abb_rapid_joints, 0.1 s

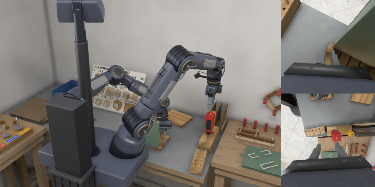R joints 31 15 7 86 -21 72 -108, 420 -453 301, -1 0 -100, 100 -1 -1, 50. L joints -23 88 29 62 -23 64 -105, 362 -212 39, -47 -18 -87, -37 93 1, 18. Torso joints 581. Base. Camera -966 -693 1019, 82 38 -43, 42 -91 0
T_ROB_R: MoveAbsJ [31.0,15.4,7.4,85.5,-21.4,72.2,-108.1], vmax, fine, tool0;
T_ROB_R: g_MoveTo 49.7;
T_ROB_L: MoveAbsJ [-23.1,87.6,28.8,61.7,-23.5,63.6,-104.7], vmax, fine, tool0;
T_ROB_L: g_MoveTo 18.2;
Set_torso [581.1];
Set_base [0.0,0.0,0.0];

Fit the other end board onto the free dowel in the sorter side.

T_ROB_R: MoveAbsJ [31.0,15.4,7.4,85.6,-21.4,72.1,-108.1], vmax, fine, tool0;
T_ROB_L: MoveAbsJ [-23.4,85.7,29.3,61.8,-22.9,65.4,-104.2], vmax, fine, tool0;
Set_base [0.0,0.1,0.0];
